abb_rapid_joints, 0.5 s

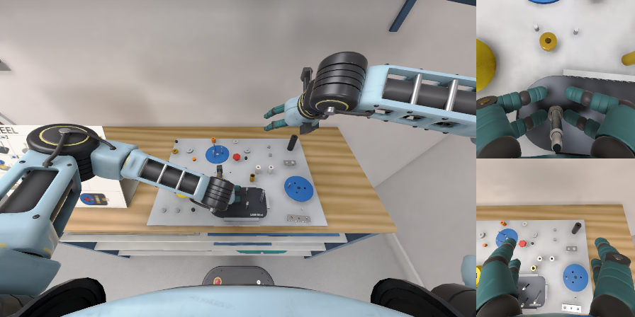R joints 109 52 -94 125 -109 82 -15, 501 -151 279, 60 0 -80, 0 -100 0, 112, tips 19 -66 131, 19 66 131, -19 66 131, -19 -66 131. L joints 86 25 -116 122 -133 78 23, 393 56 21, 41 4 -91, 8 -100 0, 20, tips 19 18 109, 19 -18 109, -19 -18 109, -19 18 109. Torso joints 743. Base. Head 0 52. Camera 129 0 576, 62 0 -78, 0 -100 0
T_ROB_R: MoveAbsJ [109.4,51.6,-93.5,125.1,-109.3,82.3,-14.7], vmax, fine, tool0;
T_ROB_R: g_MoveTo 111.7;
T_ROB_R: Set_thumb [18.6,-66.0,131.1];
T_ROB_R: Set_index [18.6,65.9,131.1];
T_ROB_R: Set_middle [-18.6,65.8,131.2];
T_ROB_R: Set_ring [-18.6,-65.8,131.2];
T_ROB_L: MoveAbsJ [85.6,25.3,-115.6,122.0,-132.9,77.5,22.9], vmax, fine, tool0;
T_ROB_L: g_MoveTo 20.1;
T_ROB_L: Set_thumb [18.6,18.3,108.7];
T_ROB_L: Set_index [18.6,-18.0,108.7];
T_ROB_L: Set_middle [-18.6,-18.5,108.9];
T_ROB_L: Set_ring [-18.6,18.2,109.1];
Set_torso [742.6];
Set_base [0.0,0.0,0.0];
Set_head [0.1,51.5];

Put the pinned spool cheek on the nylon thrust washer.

T_ROB_R: MoveAbsJ [109.3,51.7,-93.3,125.1,-109.3,82.4,-14.8], vmax, fine, tool0;
T_ROB_R: Set_thumb [18.6,-65.8,131.2];
T_ROB_R: Set_index [18.6,65.7,131.2];
T_ROB_R: Set_middle [-18.6,65.7,131.2];
T_ROB_R: Set_ring [-18.6,-65.7,131.2];
T_ROB_L: MoveAbsJ [94.3,28.4,-107.7,128.5,-120.6,82.8,19.7], vmax, fine, tool0;
T_ROB_L: g_MoveTo 20.6;
T_ROB_L: Set_thumb [18.6,18.0,108.6];
T_ROB_L: Set_index [18.6,-18.6,108.9];
T_ROB_L: Set_middle [-18.6,-18.8,108.8];
T_ROB_L: Set_ring [-18.6,18.0,108.7];
Set_base [0.0,0.1,0.0];
